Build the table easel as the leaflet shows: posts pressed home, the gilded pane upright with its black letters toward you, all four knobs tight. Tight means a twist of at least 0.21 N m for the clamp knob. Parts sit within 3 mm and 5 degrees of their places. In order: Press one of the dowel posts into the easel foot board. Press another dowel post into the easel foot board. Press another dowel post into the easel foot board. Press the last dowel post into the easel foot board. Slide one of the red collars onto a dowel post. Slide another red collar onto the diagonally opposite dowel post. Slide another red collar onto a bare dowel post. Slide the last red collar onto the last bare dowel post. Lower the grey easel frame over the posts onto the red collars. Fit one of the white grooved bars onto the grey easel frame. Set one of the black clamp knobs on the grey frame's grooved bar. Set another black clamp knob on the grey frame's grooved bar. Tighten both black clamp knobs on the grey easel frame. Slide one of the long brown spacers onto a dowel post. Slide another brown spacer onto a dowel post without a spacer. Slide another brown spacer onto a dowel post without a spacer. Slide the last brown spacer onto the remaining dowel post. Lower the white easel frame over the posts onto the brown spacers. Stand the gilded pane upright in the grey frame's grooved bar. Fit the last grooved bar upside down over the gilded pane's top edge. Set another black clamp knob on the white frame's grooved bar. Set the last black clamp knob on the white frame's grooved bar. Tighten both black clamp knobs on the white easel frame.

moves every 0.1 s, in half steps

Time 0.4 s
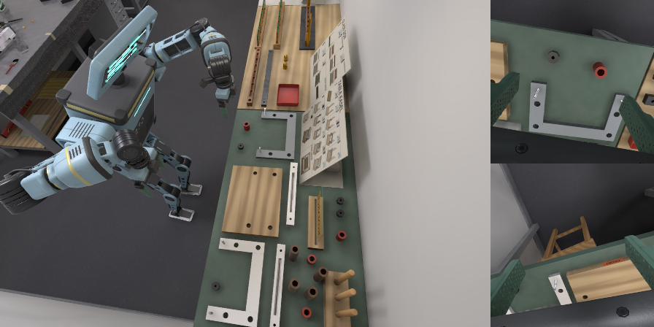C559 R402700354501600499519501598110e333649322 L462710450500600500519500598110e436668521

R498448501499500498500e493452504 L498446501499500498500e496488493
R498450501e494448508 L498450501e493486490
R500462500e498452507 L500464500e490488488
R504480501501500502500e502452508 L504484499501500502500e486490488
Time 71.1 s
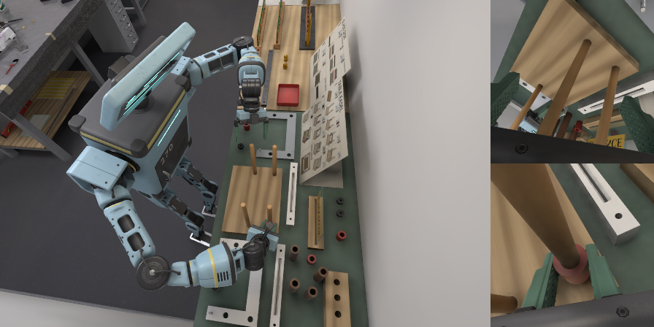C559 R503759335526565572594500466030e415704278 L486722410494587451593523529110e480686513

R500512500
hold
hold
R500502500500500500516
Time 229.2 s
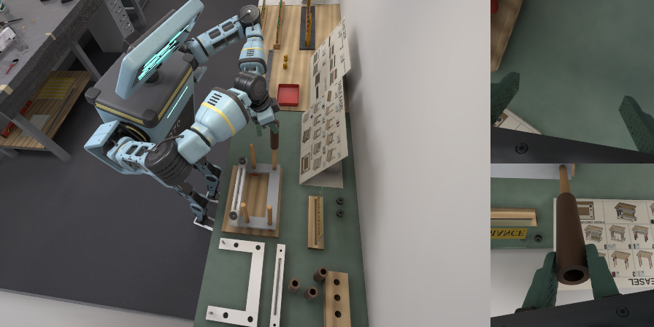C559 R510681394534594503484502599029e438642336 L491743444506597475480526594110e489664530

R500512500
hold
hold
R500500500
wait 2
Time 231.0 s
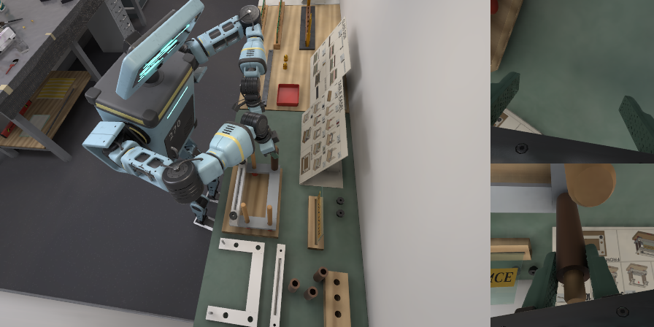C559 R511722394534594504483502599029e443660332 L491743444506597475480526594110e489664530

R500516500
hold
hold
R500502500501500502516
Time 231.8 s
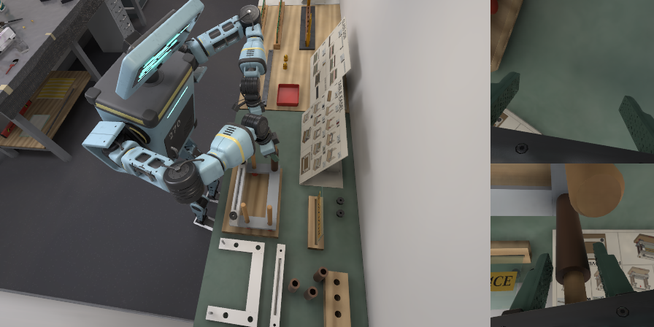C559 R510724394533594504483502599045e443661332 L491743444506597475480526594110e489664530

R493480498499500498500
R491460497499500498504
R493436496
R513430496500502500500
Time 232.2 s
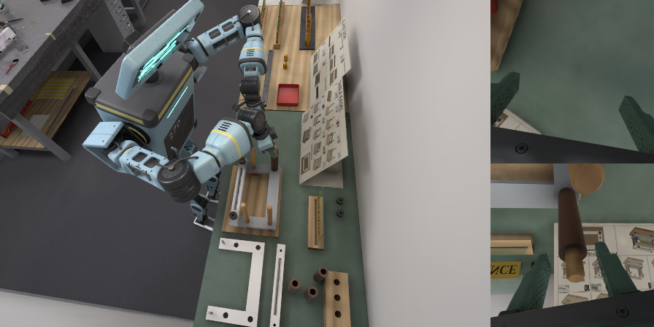C559 R509713393535594504483502599049e441657331 L490743444506597475480526594110e489664530

R566454491499506498500
R598486473501512496500
R581500428502520491500e505510503
R546500388500524487500
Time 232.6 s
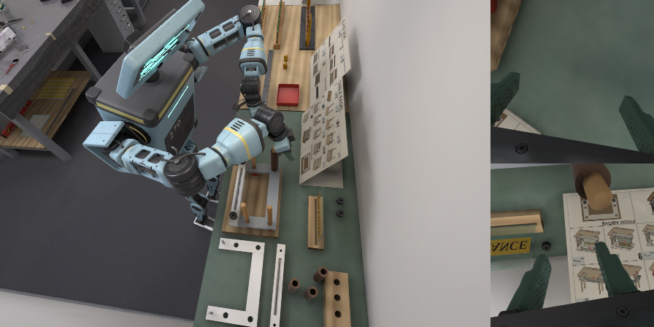C559 R526710383538592500495502600049e444657335 L491743444506597475479526594110e489664530

R521496367500526487500
R507502364499526490500
R508500366498524488500
R506502367498524488500
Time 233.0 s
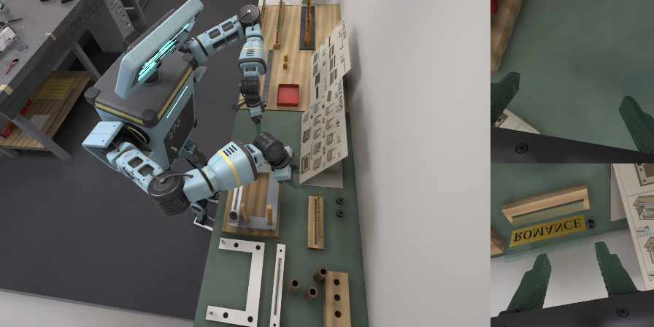C559 R528709354546589492514502599049e435659322 L491743444506597475480526594110e488664530

R497510365497526489500
R492516367497526489500e455510453
R484522369497526489500e453510456
R478526371497526489500
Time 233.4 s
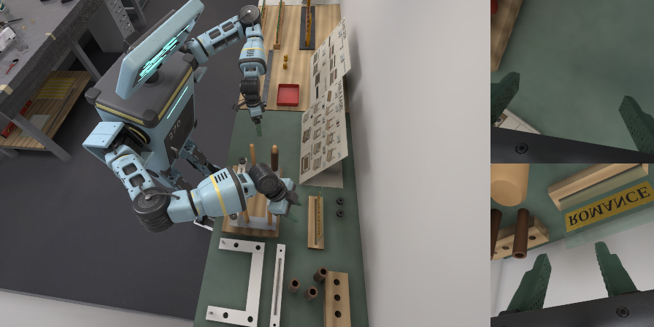C559 R526713324551584481533502594049e426662312 L491743444506597475480526594110e489664530

R471530375495526489500
R464540379495526491500
R461546382495524491500
R461544391495522491500
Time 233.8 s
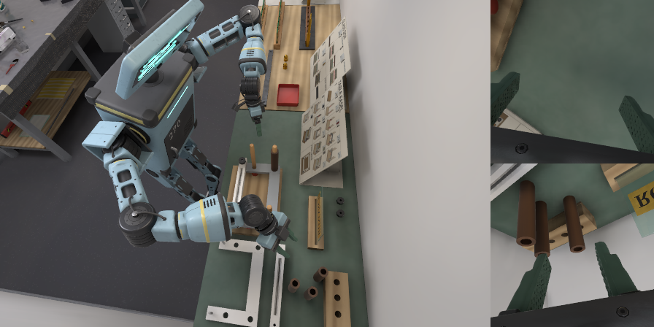C559 R519722298552579468550502587049e415667303 L491743444506597475480526594110e489664530

R464538408496520493500
R471528429496516495500
R480520454497510497500
R490512474497506497500e493500496
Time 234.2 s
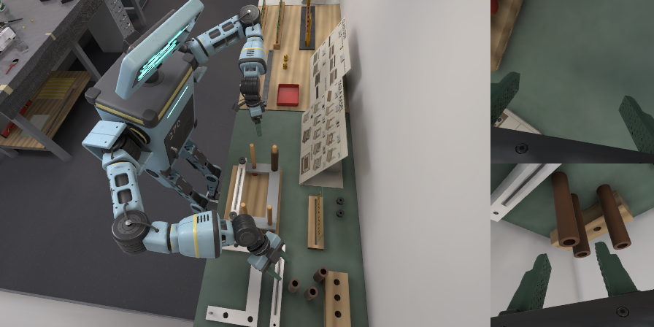C559 R514727284551577461558502581049e409672299 L491743444506597475480526594110e489664530

R497504489
hold
hold
hold
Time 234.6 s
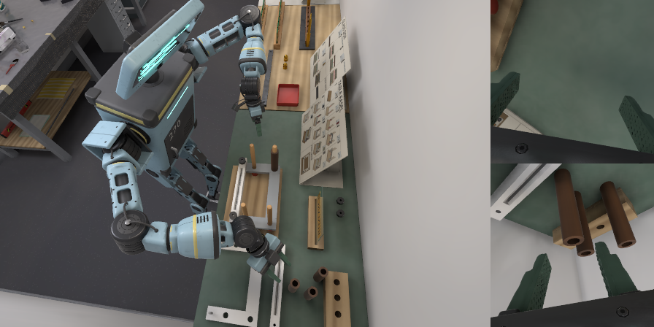C559 R513727283552576460559502581049e408671299 L491743444506597475480526594110e489664530

R507510496
R514522490
R522534483
R527540479
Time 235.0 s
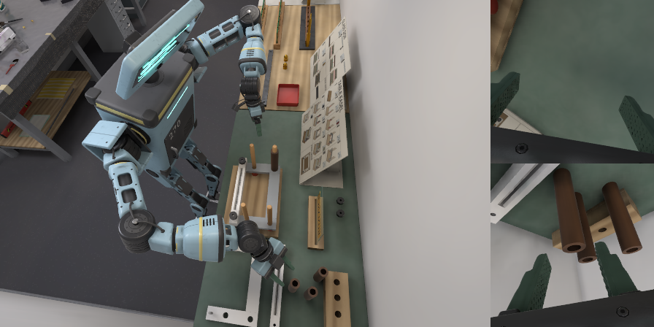C559 R517733281551576461559502581049e411673300 L491743444506597475480526594110e489664530

R528538481
R524534482
R520532484
R518530484
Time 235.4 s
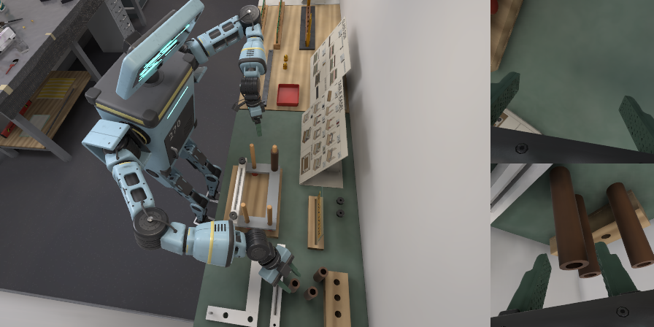C559 R522741277551576461559502581049e418678304 L491743444506597475480526594110e489664530

R517524489
R512518492
R505508496
hold
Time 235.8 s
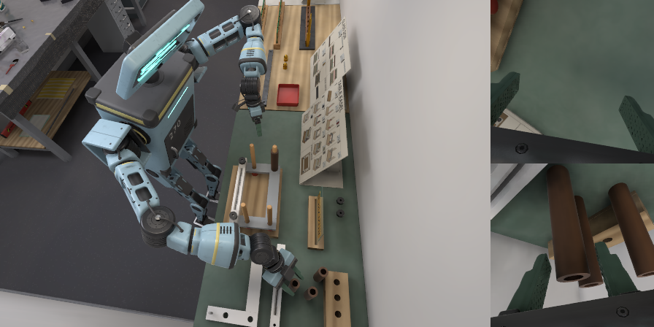C559 R524744276551576461559502581049e421681306 L491743444506597475480526594110e489664530

R499500498
hold
hold
R500500500500500500460
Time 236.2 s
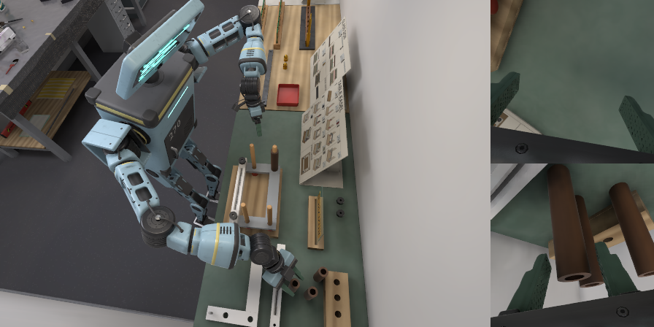C559 R524744276551576461559502581049e421681306 L491743444506597475480526594110e489664530

R500500500500500500460
R500500500500500500460
R500500500500500500490
R500496500500500500490
R500482500500500500490
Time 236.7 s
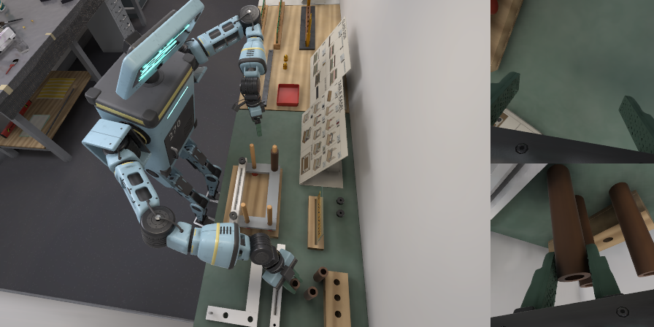C559 R524744276551576461559502581031e421681306 L491743444506597475480526594110e489664530

R499462504
R499436523
R500416548
R502408577500496500500
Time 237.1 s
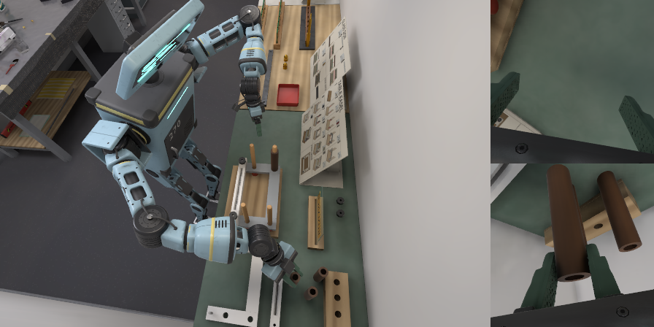C559 R524734279552576461559502581031e419675304 L491743444506597475480526595110e489664530

R501414596501492502500
R500418604501488502500e493448506
R501418608500484500500
R501416608500484500500
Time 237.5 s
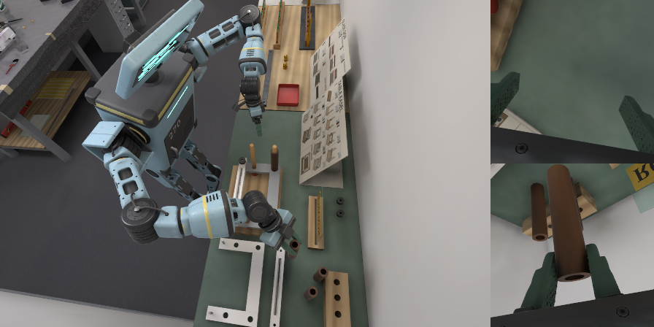C559 R524712302555576465552502586031e417664305 L491743444506597475480526594110e489664530

R501418608501482502500
R499418609501482502500 L500500500
R493422611500482500500
R486426613500482500500
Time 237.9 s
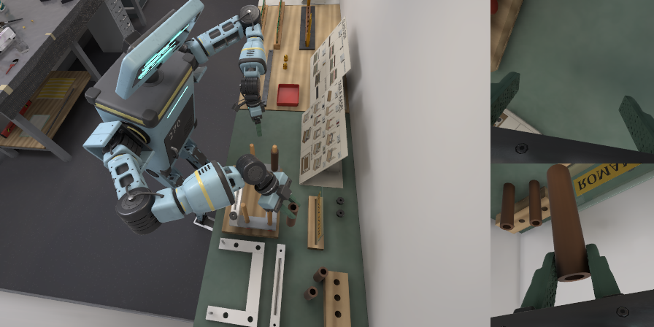C559 R523694326559576472540502591031e419655309 L491743444506597475480525594110e489664530

R476432616500482500500e505454524
R468442616500482500500e503454524
R458450617500482500500
R449458617502482499500
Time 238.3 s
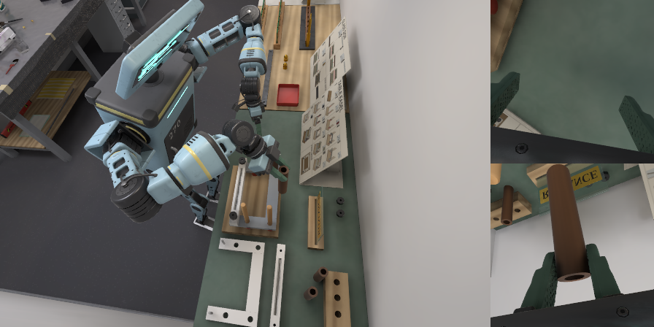C559 R516681351562576480528503596031e420646314 L490743444506597475480525595110e489664530

R441464616502482501500
R436472615501482502500
R434476614500484500500
R433476612500488500500e508458539
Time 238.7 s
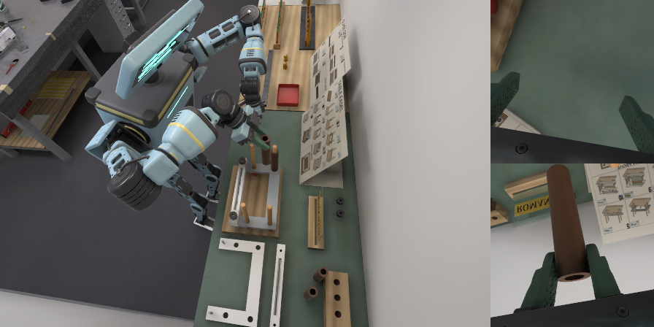C559 R502674377565576489515502599031e421639319 L490743444506597475480526594110e489664530

R437480604501492502500e509456545 Le499494498
R450500584501494502500e515470542
R465518558
R483530528
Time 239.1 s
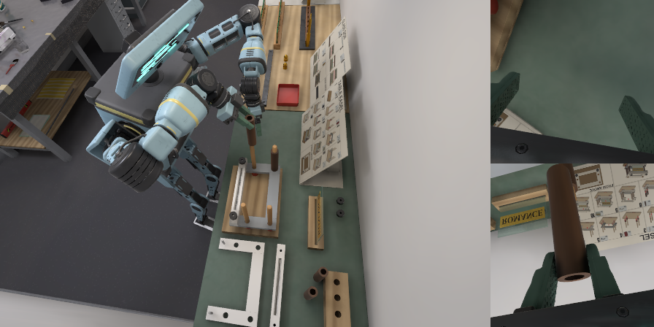C559 R490674395565576491511502599031e423632328 L490743444506597475480526594110e489663530

R494526508
R498518501
R500506500
hold
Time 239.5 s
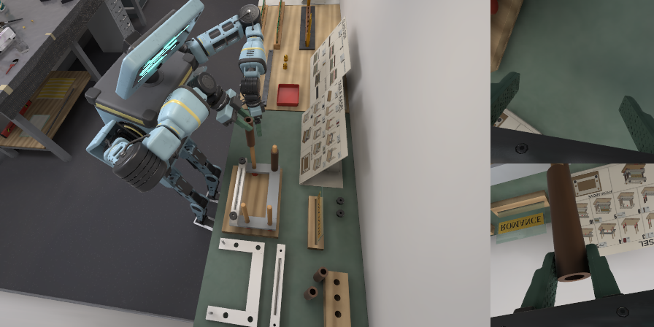C559 R490678396565576492510502599031e424633328 L490743444506597475480526594110e489663530

hold
hold
R500504500
R500506500
R500508500
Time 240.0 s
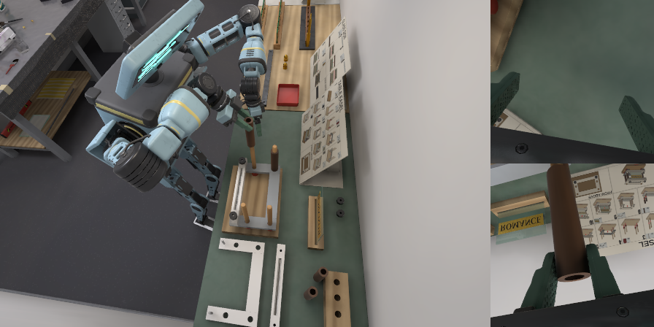C559 R490678396565576492510502599031e425633328 L490743444506597475480526594110e489663530

R500510500
R500510500
R500508500
R500508500
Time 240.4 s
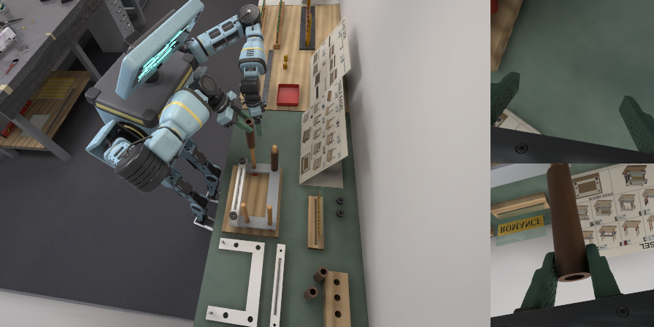C559 R490680396565576492510502599031e425634328 L490743444506597475480526594110e489663530

R500508500
R500506500
hold
hold
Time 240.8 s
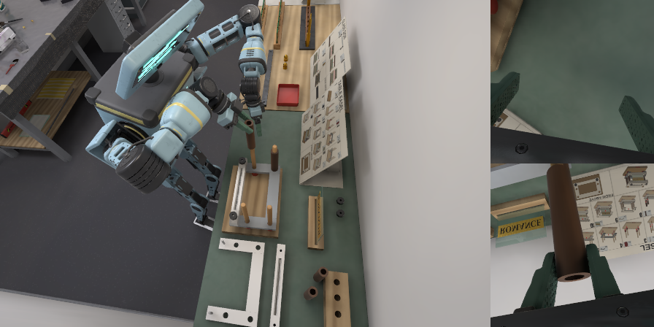C559 R490682396565576492510502599031e426634328 L490743444506597475480526594110e489663530

hold
R500516500
R500534500
R500558500
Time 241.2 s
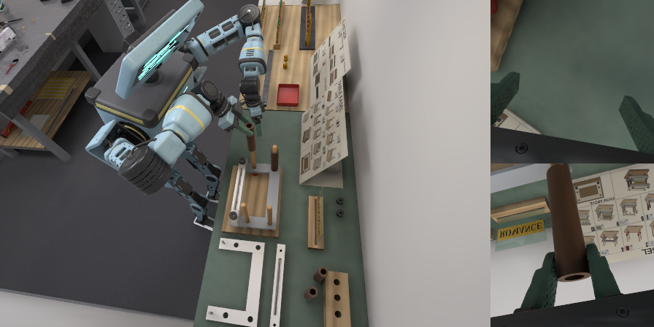C559 R490687396565576492510502599031e427636328 L490743444506597475480526594110e489663530

R500576500e521524500
R500584500
R500584500
R500584500
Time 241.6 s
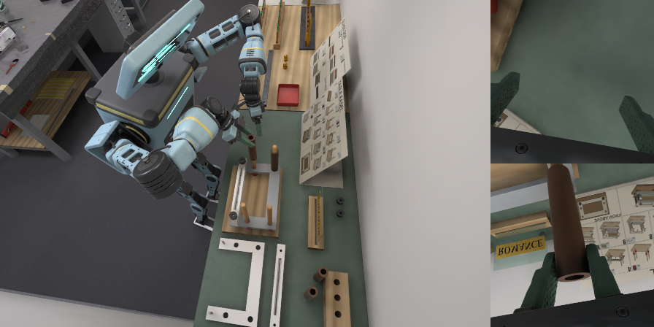C559 R490705396565576492510501599031e432643328 L490743444506597475480526594110e489663530

R498584501
R498576501
R500562500
R500542500
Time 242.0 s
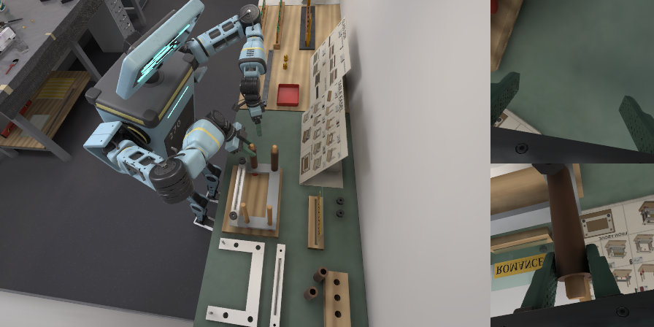C559 R490719397565576493510501600031e438652328 L491743444506597475480526594110e489663530

R500526500
R500512500499500498500
hold
hold
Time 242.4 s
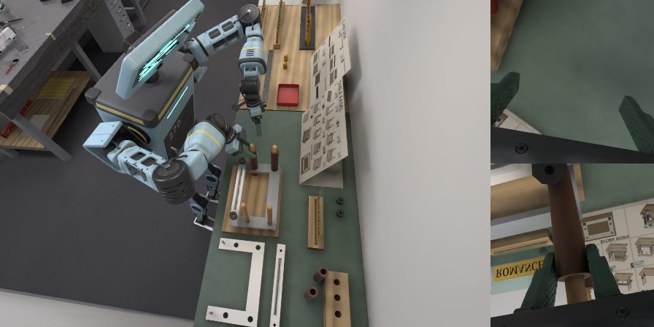C559 R490722397566575493510501600031e439654328 L490743444506597475480526594110e489663530

hold
R500502500500500500515
R498498501 L502498501
R490488501 L510492505502498501500
R480470502500500500504e487474500 L520482513507498502500
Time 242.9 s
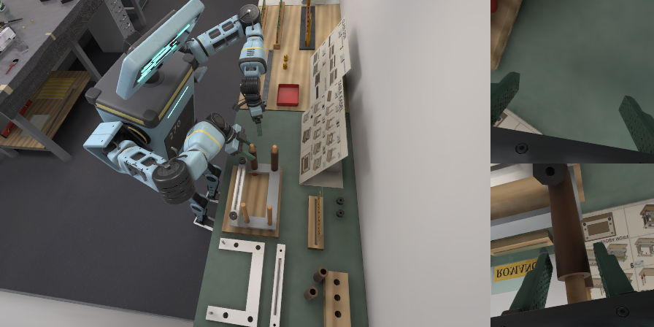C559 R489721397566575493510501600046e438654328 L491742444506597476479525595110e488663530

R472448504e479458500 L540466523511500503500
R476430505 L560452534518500503500
R525430501500502500500 L571446541521500506500
R583440498500506500500 L571444541521502506500
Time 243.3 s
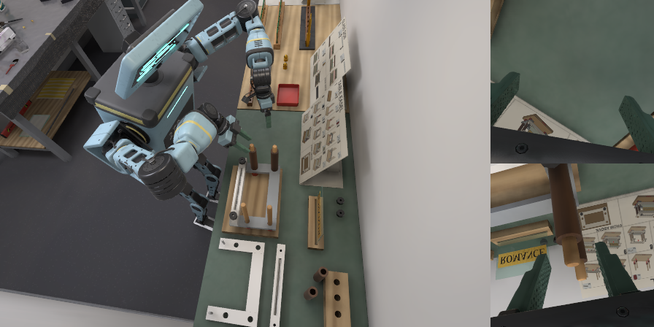C559 R487708397566575492510501599050e434645328 L503733451503599487478513597110e487658531

R616454497501508502500 L563452536518502505500
R624466496500508500500 L550462529516500504500
R624488494500508500500e536514544 L535474519511500501500
R617506494500506500500e539522547 L520484511506500500500
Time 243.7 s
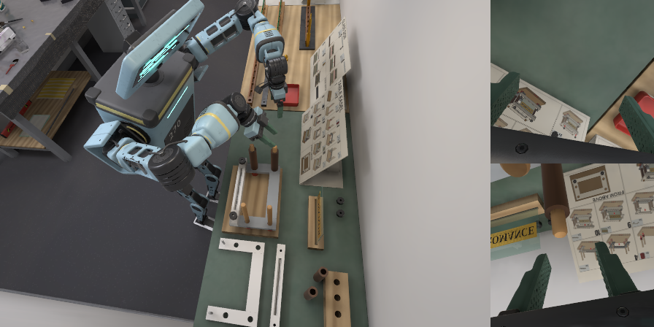C559 R513701397564576488517502599050e440646336 L514724457500600498479502598110e487655529

R601516495499506498500 L508494506504500501500
R582520496499504498500 L502498501
R556516498499502498500
R533510499499502498500
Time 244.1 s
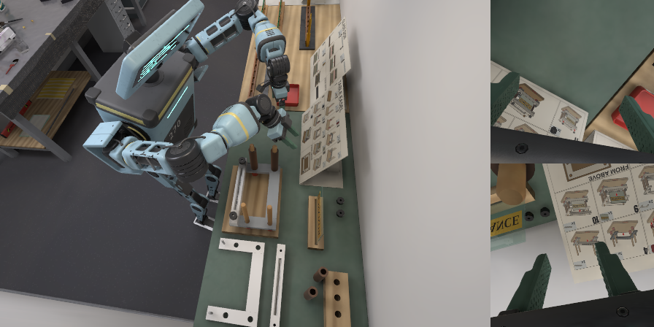C559 R531705396563576486520502598050e447652344 L515723458499600500479500598110e487655528

R515504500
hold
hold
hold
B501500499
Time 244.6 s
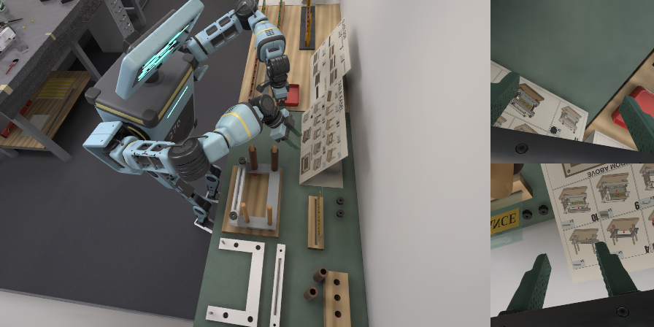C559 R533705396564576485521502598050e447653345 L515723458499600500479500598110e487655528

B505497491
B512492477
B521487461
B529482448
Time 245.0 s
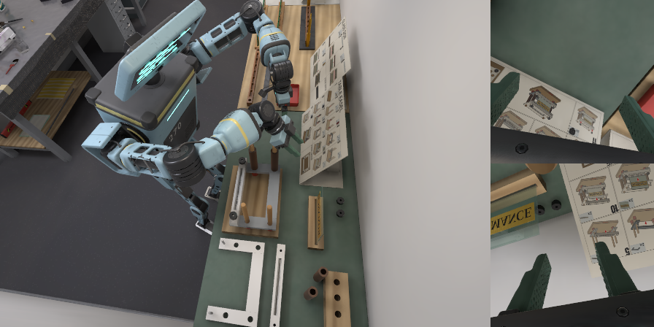C559 R533705383563575481527502596050e445653337 L519723446499600500485500599110e496655517

B535479438
B537477433
B537476431
B536477434
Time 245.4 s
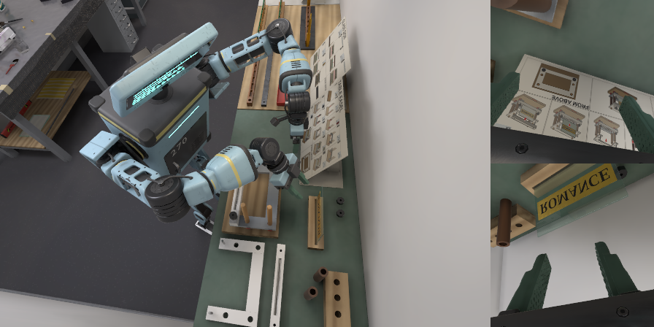C559 R532705345558576471543502590050e435653313 L530723410499600500503500600110e521655479

B532480442
B525484453
B518489467
B509495483
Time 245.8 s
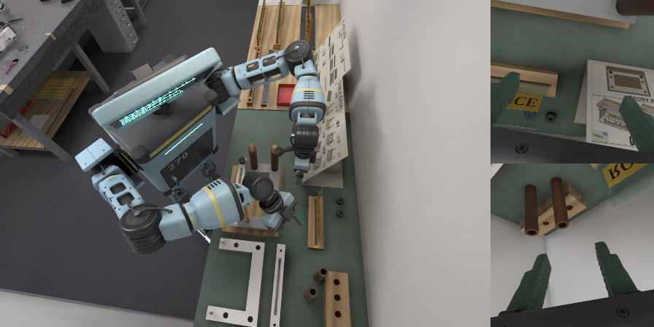C559 R524706308552576461558501581050e425653296 L532723371499600501520499598110e534655448

hold
hold
hold
hold
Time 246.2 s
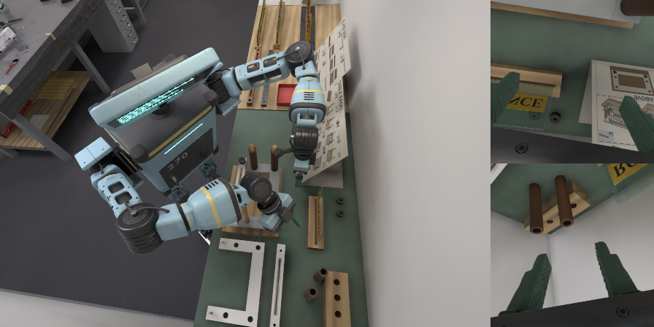C559 R523705308552576461559502581050e424653296 L532723372499600500521500598110e535655447

hold
hold
hold
R500500500
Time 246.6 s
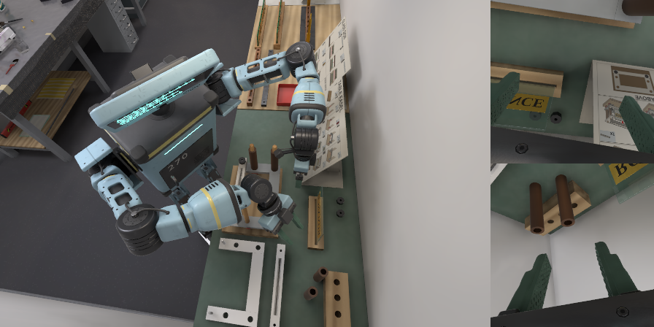C559 R523705307552576461559502581050e424653296 L532723371499600501521500598110e535655446

R498510488
R498522471
R497540447
R499556427
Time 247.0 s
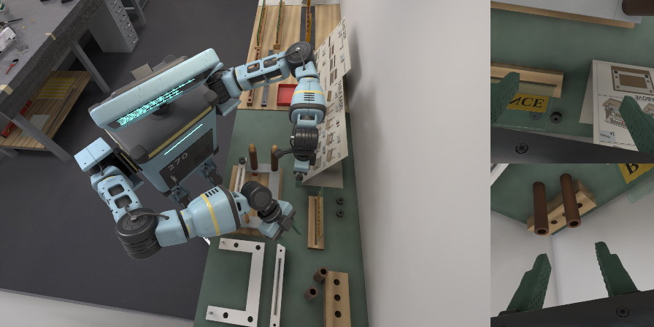C559 R523710301552576461559502581050e422656293 L532723371499600500521500598110e535655446

R521570429
R543574449
R557560483
R559538509
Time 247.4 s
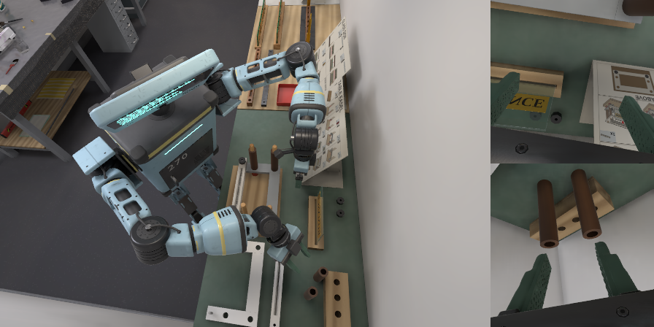C559 R528724290551576461559502581050e427667294 L532723371499600501521500598110e535655446

R543520518
R525510515
R513502509
hold
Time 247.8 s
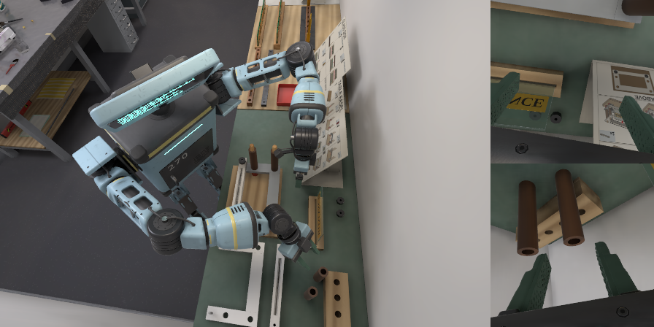C559 R537728293552576461559502581050e433671299 L532723371499600501521500598110e535655446

R500500500500502500500
R500500500
hold
R502502499
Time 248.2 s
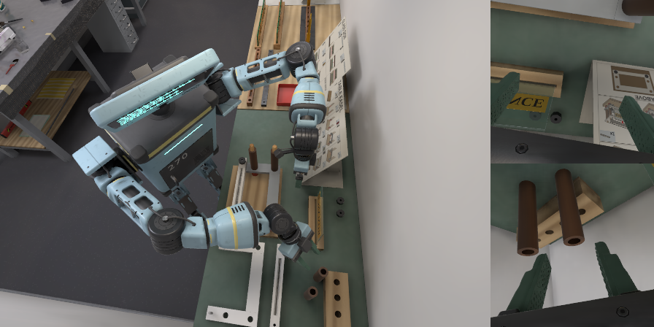C559 R537728293551576460559502580050e433671300 L532723371499600501521500598110e535655446

R507510496
R514520492
R523532485
R527540479
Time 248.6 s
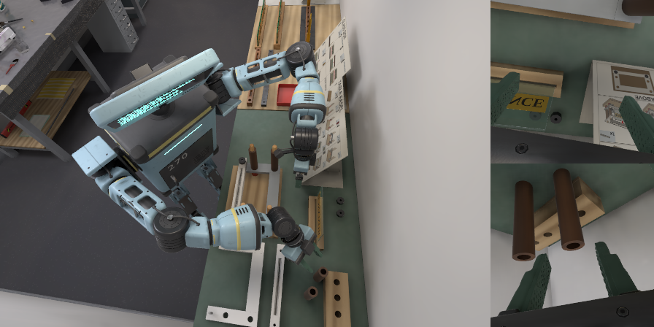C559 R540732291551576461559502580050e436675302 L532723371499600501521500598110e535655446

R527540479
R524534482
R520532484
R521530485
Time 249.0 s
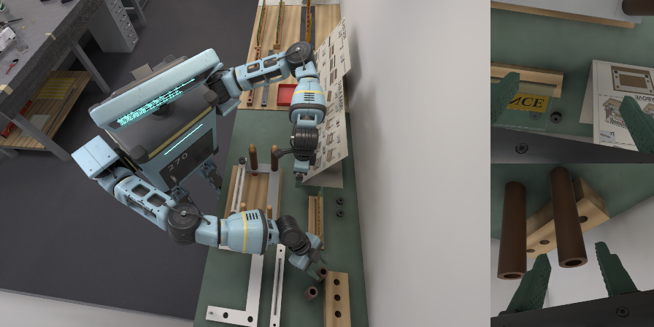C559 R545740287551577461559502580050e441683309 L532723371499600501521500598110e535655446

R517524489
R512516492
R507508494
hold
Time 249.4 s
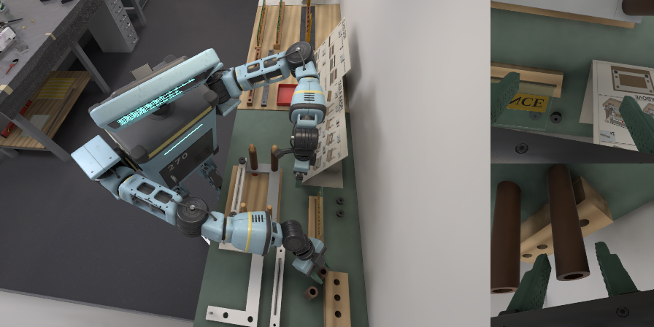C559 R548744285551577461559502580050e444688315 L532723371499600501521500598110e535655446

hold
hold
R500500500500500500460
R500500500500500500460
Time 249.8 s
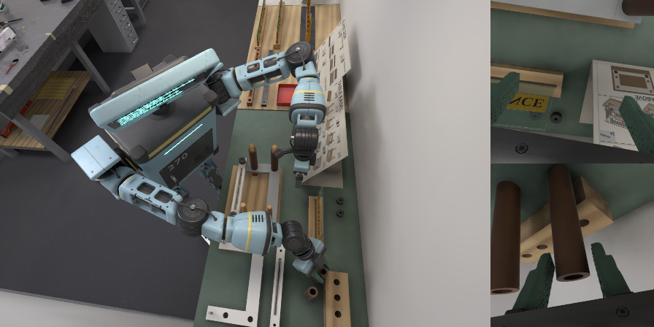C559 R548744285551577461559502580042e444688315 L532723371499600501521500598110e535655446

R500500500500500500460
R500500500500500500469
hold
hold
R500490500
